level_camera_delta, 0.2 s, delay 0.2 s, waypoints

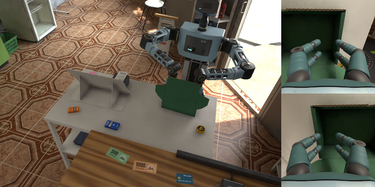R 236 1078 1162, -1 100 0, 93 1 -37, 35, tips 18 -26 131, 19 26 131, -19 26 131, -19 -26 131. L 402 1079 1091, 2 100 -1, 93 -2 -37, 35, tips 19 25 130, 19 -26 131, -19 -26 131, -19 25 130. Base. Camera 2022, 1 68 73, 100 -2 0

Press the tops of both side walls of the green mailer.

R499495500499500498505t501494503i500500500m500500500r500499500 L499498499502500501539t499527501i500481500m500481500r500526501 B499499500
